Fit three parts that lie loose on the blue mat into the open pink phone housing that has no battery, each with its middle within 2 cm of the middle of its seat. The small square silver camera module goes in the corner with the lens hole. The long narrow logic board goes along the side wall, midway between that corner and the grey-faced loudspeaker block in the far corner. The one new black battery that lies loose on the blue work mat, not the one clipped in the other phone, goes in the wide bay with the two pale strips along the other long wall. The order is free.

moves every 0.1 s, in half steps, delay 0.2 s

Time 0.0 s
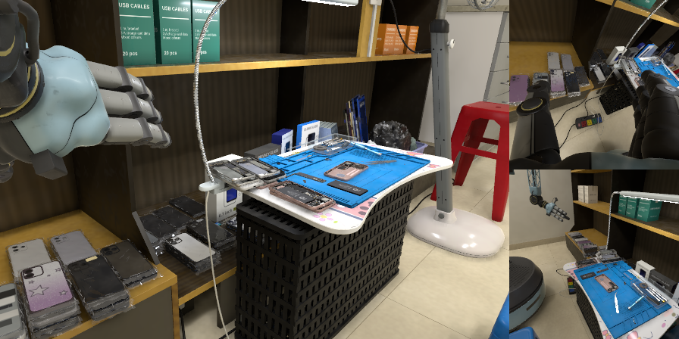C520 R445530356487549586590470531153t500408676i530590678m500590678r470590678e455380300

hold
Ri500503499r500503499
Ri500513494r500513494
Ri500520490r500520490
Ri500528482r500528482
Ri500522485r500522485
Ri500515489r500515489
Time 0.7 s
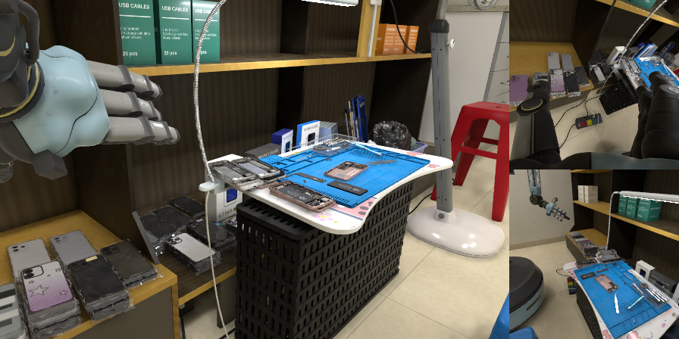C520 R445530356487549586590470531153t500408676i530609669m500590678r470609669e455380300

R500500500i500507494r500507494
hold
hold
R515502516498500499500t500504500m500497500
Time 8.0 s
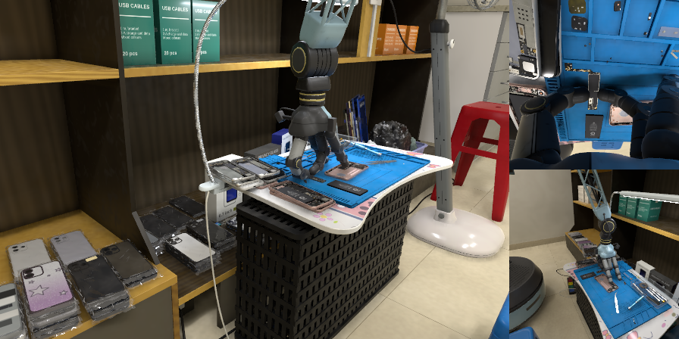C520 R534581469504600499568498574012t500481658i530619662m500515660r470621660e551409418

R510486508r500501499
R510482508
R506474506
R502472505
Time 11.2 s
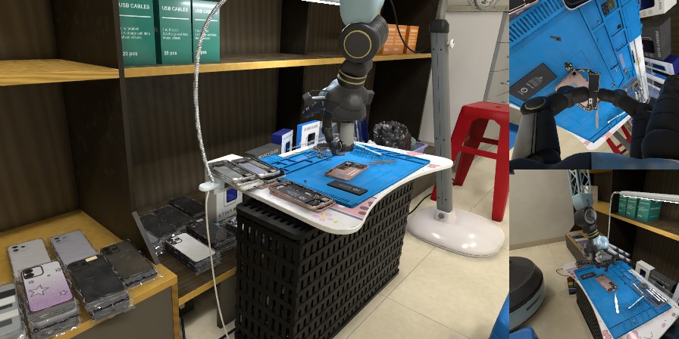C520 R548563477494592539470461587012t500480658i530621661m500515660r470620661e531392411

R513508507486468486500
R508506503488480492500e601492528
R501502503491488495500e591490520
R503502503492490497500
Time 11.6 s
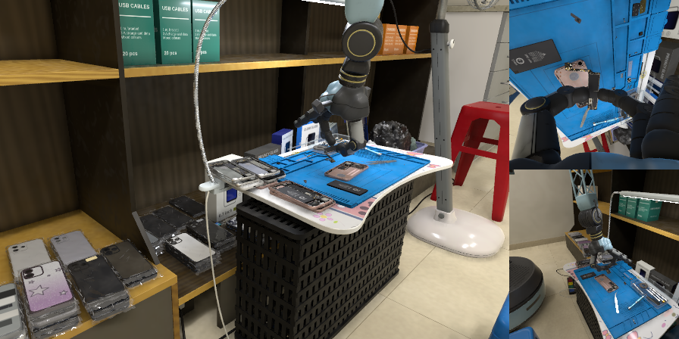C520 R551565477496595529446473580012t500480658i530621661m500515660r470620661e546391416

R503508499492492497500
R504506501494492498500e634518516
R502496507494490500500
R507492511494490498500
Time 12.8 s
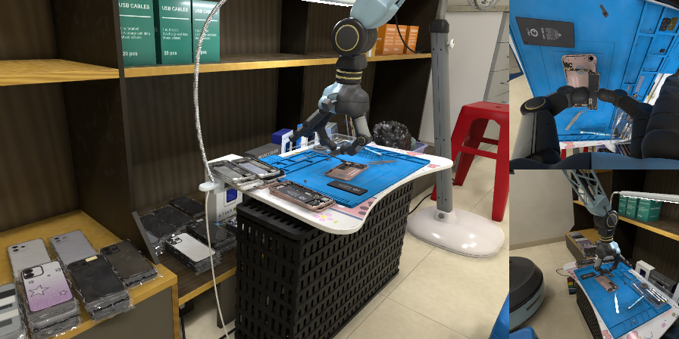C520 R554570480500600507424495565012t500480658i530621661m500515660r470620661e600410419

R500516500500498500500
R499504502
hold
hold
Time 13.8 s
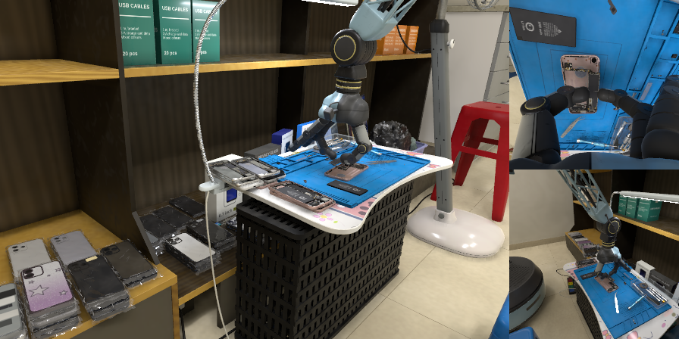C520 R555575480500600506422496563012t500480658i530621661m500515660r470620661e600416419

R502516501500498500500
R500512500
R500508500
hold
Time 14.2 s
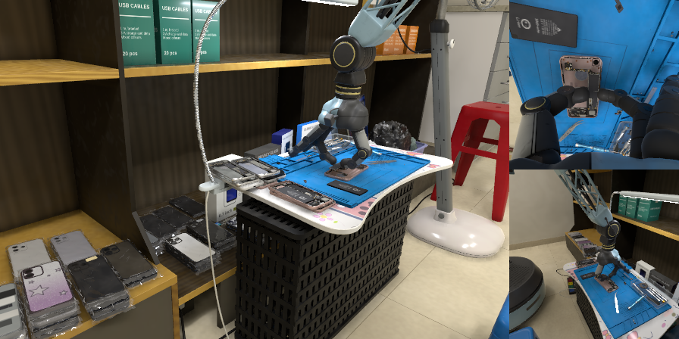C520 R555578480500600505421496562012t500480658i530621661m500515660r470620661e599419419

R500504500
R500502500
hold
hold
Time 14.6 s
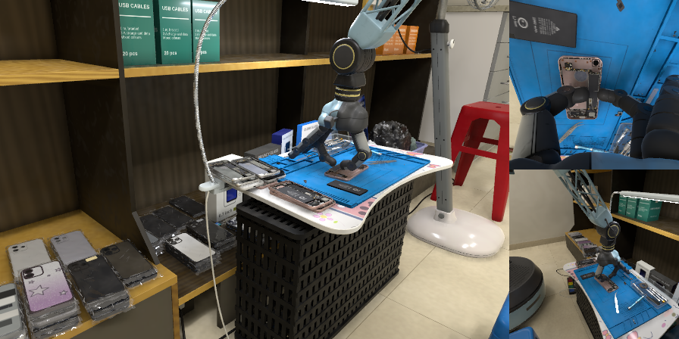C520 R555579480500600505421496562012t500480658i530621661m500515660r470620661e599419419

Ri500501499m500499500r500502499
Rr500501499
Rt500499500i500501500m500501500r500499500
Ri500501499r500500501
Rt500498500m500502500r500498502
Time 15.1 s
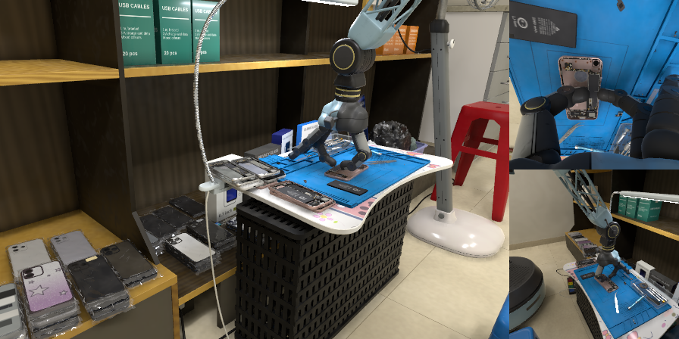C520 R555579480500600505421496562012t500480658i530620661m500515660r470620661e599419419

Rt500497500i500503498m500504500r500502499
Rt500498500i500503497m500504500r500503497
Ri500503498r500504496
Ri500502498r500504496
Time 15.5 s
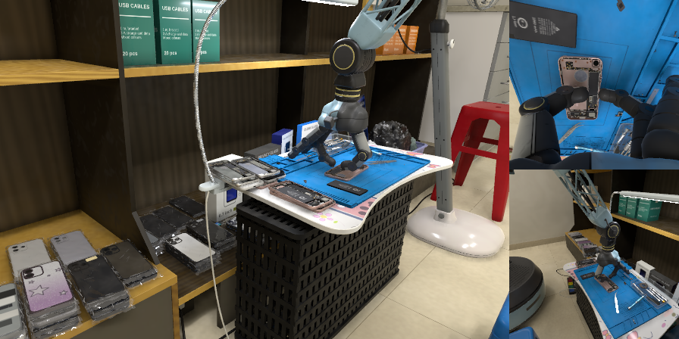C520 R555579480500600505421496562017t500478658i530622659m500519660r470620661e599419419

hold
Rr500503497
hold
hold
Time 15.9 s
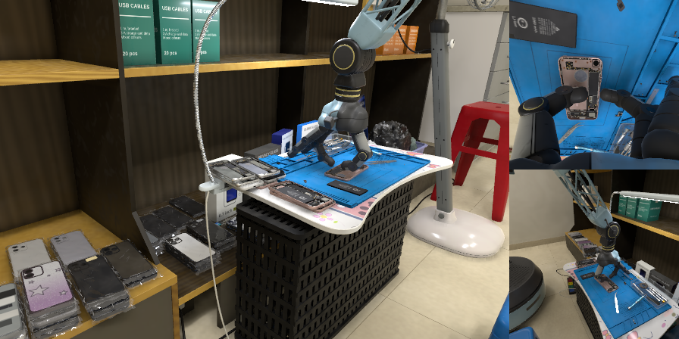C520 R555579480500600505421496562019t500478658i530624657m500520660r470619662e599419419

Rr500503497
R501488498t500497500m500503500r500503497
R501462492500502500500t500494500m500506500r500503497e513462500
R500448489504506501500t500492500m500508500e506436502
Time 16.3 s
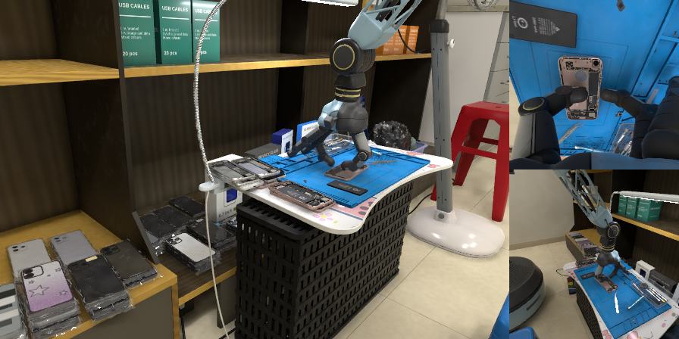C520 R555578480500600505421496562020t500477658i530624657m500520660r470617664e599419419

R501458485512512502500r500505496
R498474482516518504500e442418509
R500480481520520505500e410414508
R501480485518518504500r500505496e394424505
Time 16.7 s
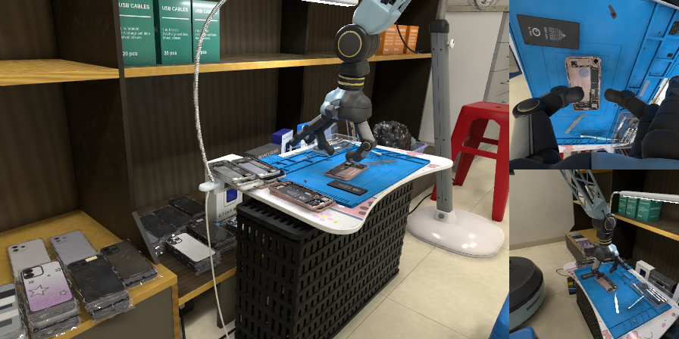C520 R555570477499599513427491567035t500470658i530624657m500528660r470618663e595404420

R502490488512512502500r500505496e410456502
R500494494506508502500e426474499
R500496494504508501500e439482497
R499502485503508503500r500502498
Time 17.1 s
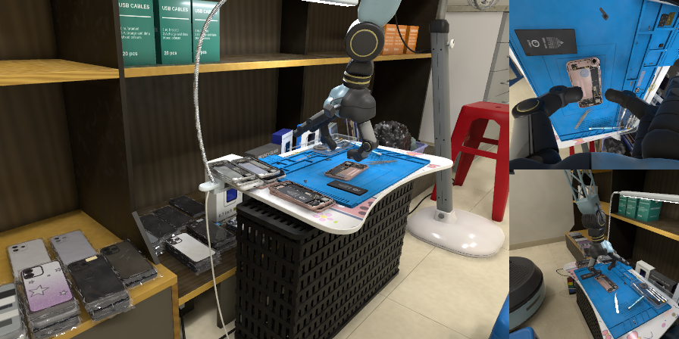C520 R555568476497597522434482573036t500469658i530624657m500528660r470623658e576393420

R499510478501508503500
R499506485504506501500e370502483
R502492501508508501500e358504475
R501484509510508501500e378506473
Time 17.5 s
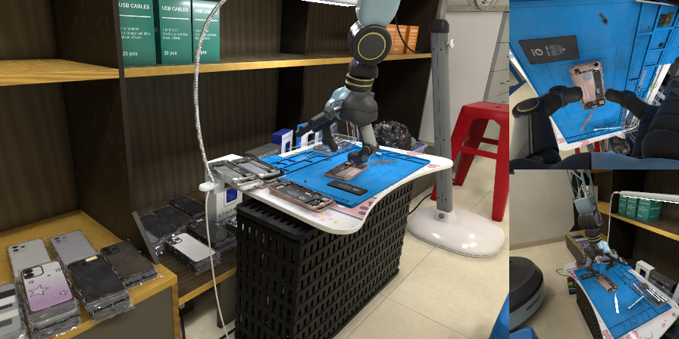C520 R555568472496597525439478576036t500469658i530624657m500528660r470623659e557392418

R501488503506508500500e418506479
R504496495506506502500
R499496496506508502500r500503497
R500494489511518506500
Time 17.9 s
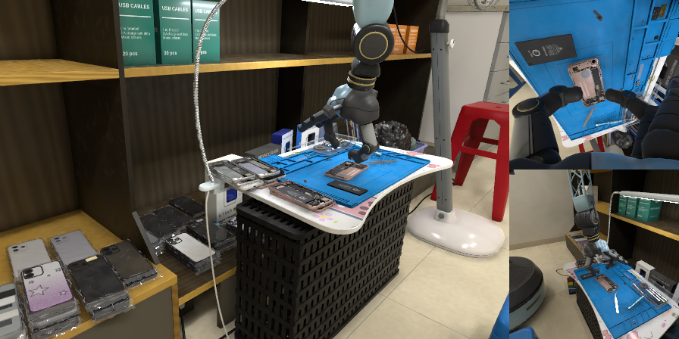C520 R555566473496595529443474578036t500469658i530624657m500528660r470623659e538392414

R500490481515532512500
R501488473514542515500
R501490473506548519500
R502494471501550522500
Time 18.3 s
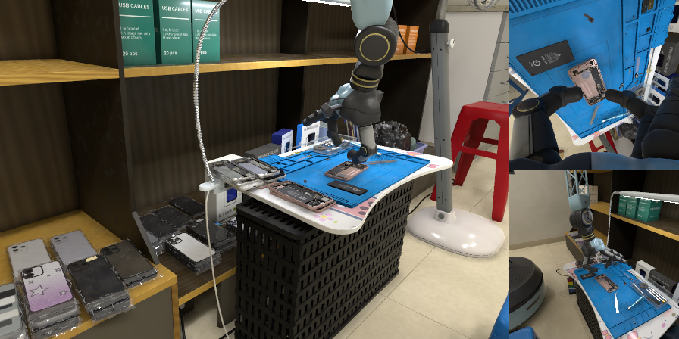C520 R555564469495592538466462586036t500469658i530624657m500528660r470622659e526394409

R500496470497550520500e521478506
R499498468494550521500e529478508
R499500472493550521500e542478513
R500504470489550519500
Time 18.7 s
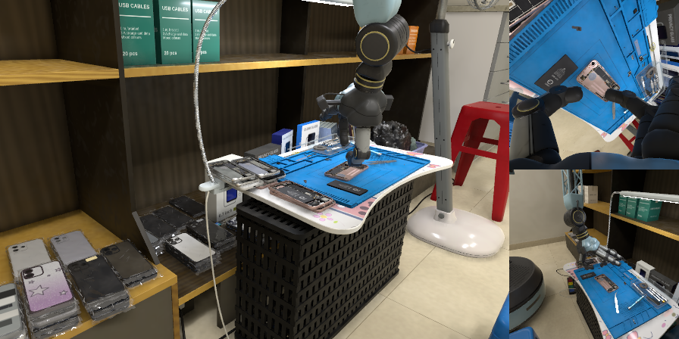C520 R555563464495592539499461592036t500469658i530624657m500528660r470622659e530390410

R497508471481550517500
R499508474474548514500
R499510478469544510500
R499516480466542507500
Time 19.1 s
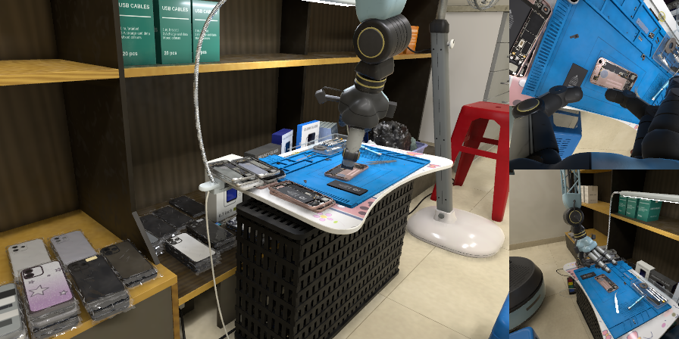C520 R555565458497596529537474589036t500469658i530624657m500528660r470622659e544386414

R497522480463538502500
R498530482470530502500
R499538485483518500500
R501534490492508499500
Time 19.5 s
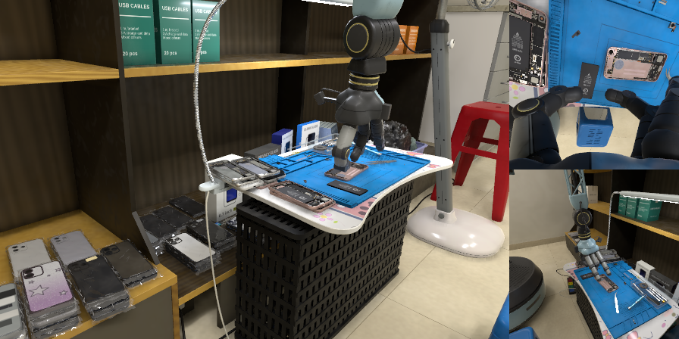C520 R555569453500600508560494580036t500469658i530624657m500528660r470622659e563388419

R499522496
hold
hold
R501500498
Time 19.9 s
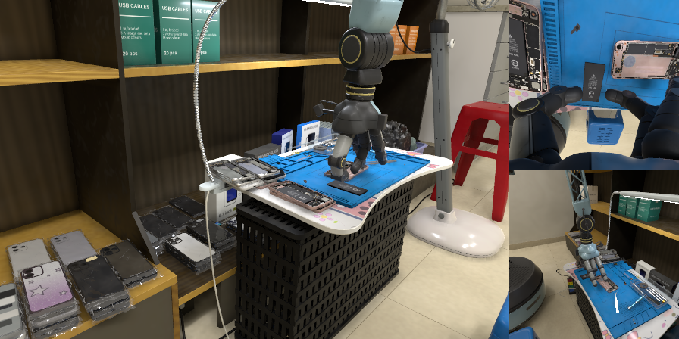C520 R555574452500600504563497578036t500469658i530624657m500528660r470622659e564393420

hold
hold
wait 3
R498512499499498502500t500498500m500502500
R496524501
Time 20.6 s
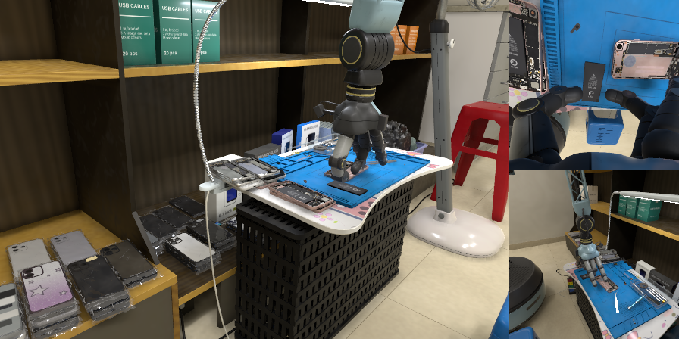C520 R555574452500600504563497578036t500469658i530624657m500528660r470622659e564393420

R498530499
R497522501
R500514500
R500510500
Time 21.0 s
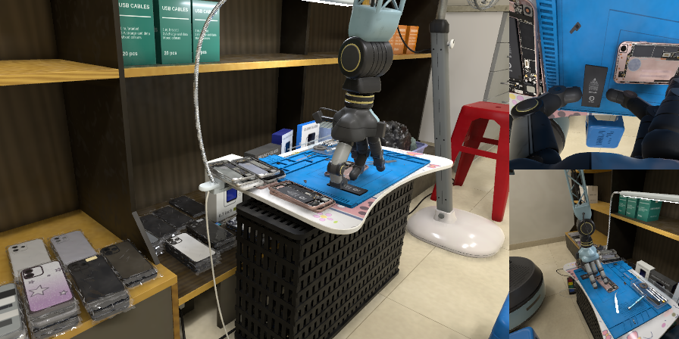C520 R554579452500600504562497578039t500468658i530624657m500530661r470622659e565398420

R499506502
hold
hold
R500500500
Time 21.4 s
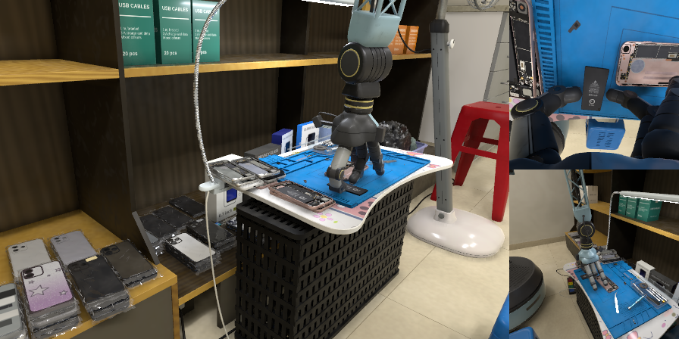C520 R554581452500600504562497578040t500468658i530624657m500530661r470622659e565400420

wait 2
Rt500505500m500496500r500502498
Rt500506500m500494500
Rt500506500
Rm500494500r500503497
Rt500499500i500499501m500498499r500503498
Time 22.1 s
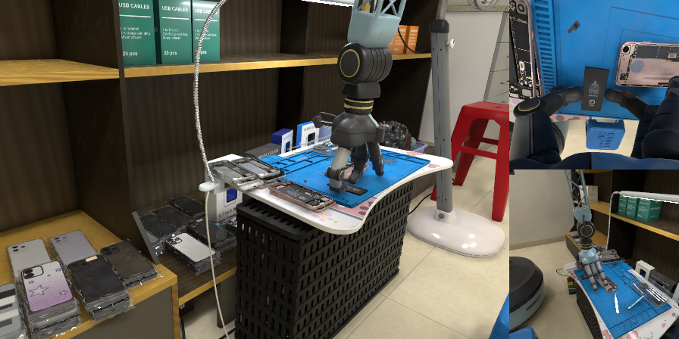C520 R554581452500600504562497578032t500472658i530624657m500527661r470621660e565400420

Ri500498502r500502498
Rt500499499i500497503m500499498r500501499
Rt500501499m500498499r500499501
Ri500499501r500498502
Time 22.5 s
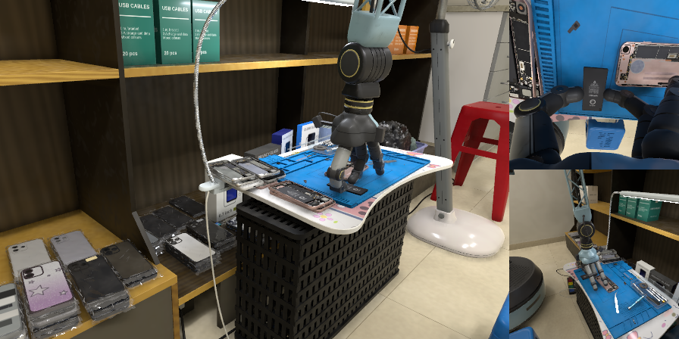C520 R554581452500600504562497578031t500471658i530623659m500525660r470623659e565400420

hold
R500498500r500499500
R500496500r500501499
R500490500
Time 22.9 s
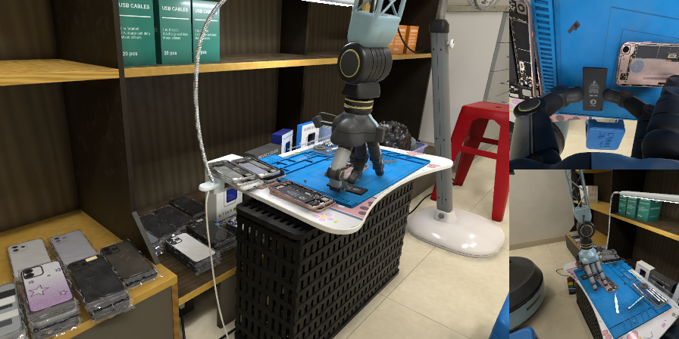C520 R554580452500600504562497578029t500472658i530622660m500524660r470620661e565400420

R500484500r500503497
R500476500t500503500i500503497m500498500r500506495
R501472498t500501500i500502498m500499500r500505496
R501476498i500501499r500504496
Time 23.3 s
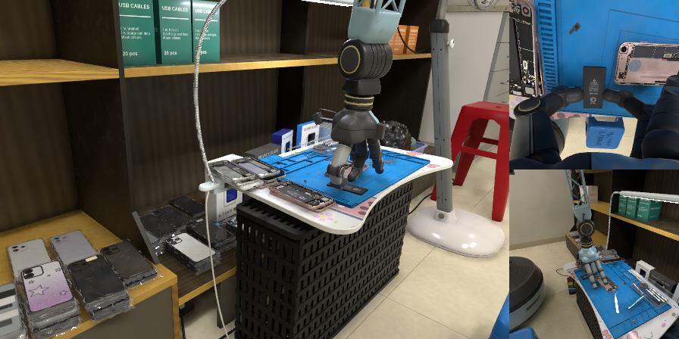C520 R554578452500600504562497578028t500472658i530622659m500523660r470619662e565397420

Rt500503500i500503497m500499500r500503497
Rt500501500i500503498r500501499
Ri500502498r500499501
Rt500502500i500503497r500501499
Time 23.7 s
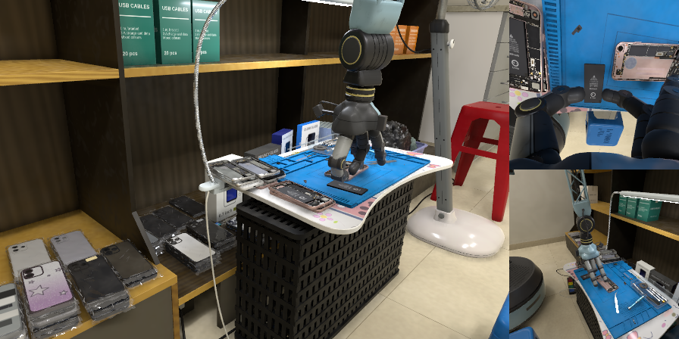C520 R554575452500600504562497578025t500474658i530622660m500522660r470624658e565394420

Rt500501500i500500499r500499500
Rt500500499
R500498500t500497500i500501500m500503501r500501500
Rt500495500m500505500r500502499
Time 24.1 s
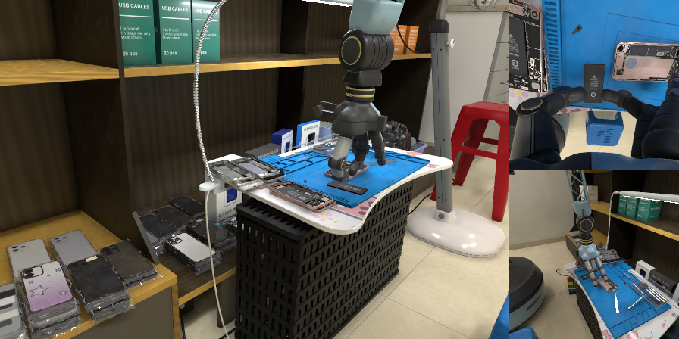C520 R554575452500600504562497578023t500475658i530623658m500522660r470622658e565394420

Ri500502499m500506500r500502499
hold
hold
Rt500499500
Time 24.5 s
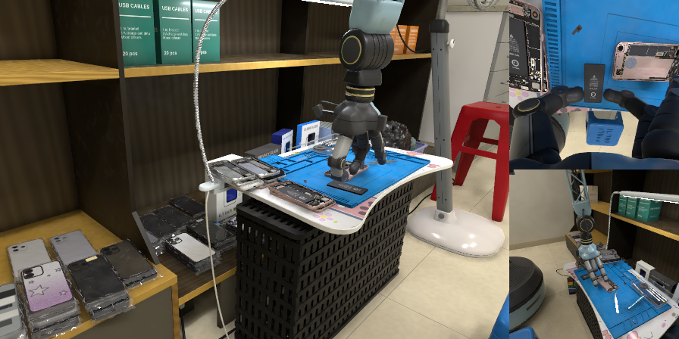C520 R554574452500600504562497578034t500471658i530625657m500528660r470625657e565394420

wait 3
R502512501t500498500m500502500
R504524501500498500500
R503528499
R502520501502498501500
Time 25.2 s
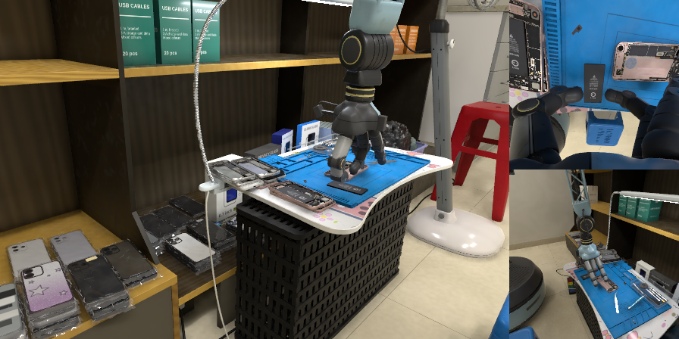C520 R555577452500600503562498578037t500469658i530625657m500529660r470625657e565396420

R500514500
R500510500
R499506502
R500504500
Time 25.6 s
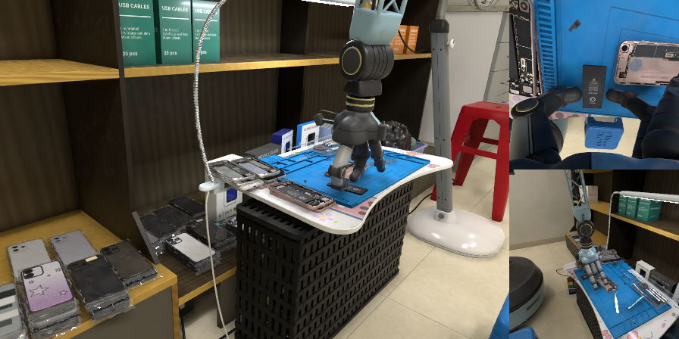C520 R555580452499600504561497579038t500468658i530625657m500530660r470625657e565399420

hold
R500500500
hold
hold
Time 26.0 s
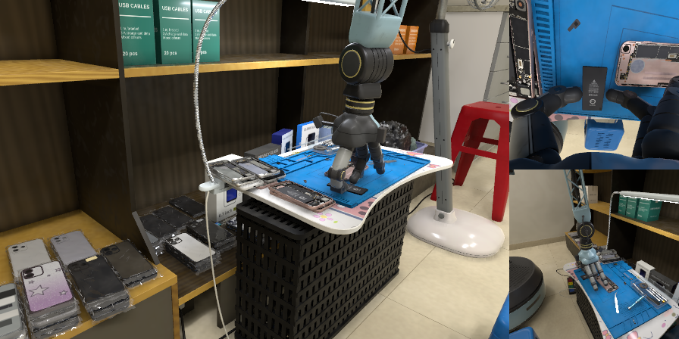C520 R555581452499600504561497579038t500468658i530625657m500530660r470625657e565400420

Rt500504500m500497500
Rt500506500m500495500
hold
Rt500499500m500495500
Rt500498500m500499500
Ri500498501r500498501
